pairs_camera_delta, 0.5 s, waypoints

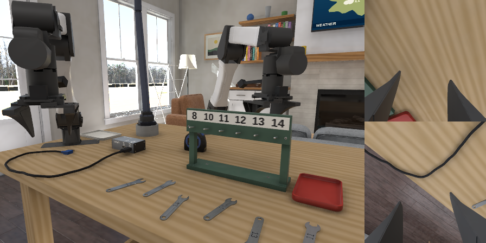R -311 23 555, -2 98 19, 95 -4 32, 75. L 247 -2 737, 0 98 19, 95 -6 30, 75. Camera 236, 0 -98 -17

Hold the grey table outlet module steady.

R: position x=-1 y=+4 z=+19 rotation rx=+0.1 ry=-1.4 rz=-0.3
